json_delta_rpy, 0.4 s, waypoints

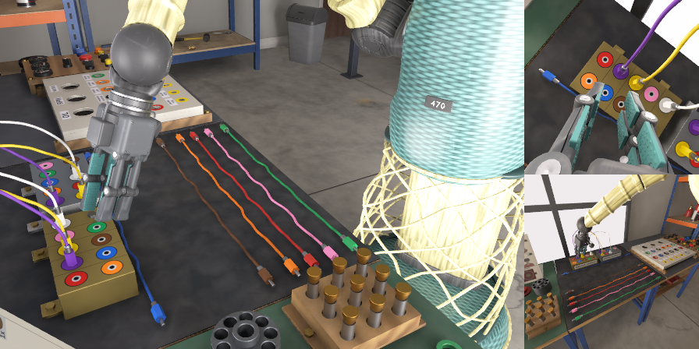R 890 -239 130, 43 -1 -90, -2 -100 0, 31. Base. Camera 1183 323 531, -66 -56 -51, -65 76 0

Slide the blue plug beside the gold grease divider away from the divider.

{"arm": {"position": {"x": 10.1, "y": 55.9, "z": 0.3}, "rotation": {"roll": 0.1, "pitch": 8.6, "yaw": 23.7}}}
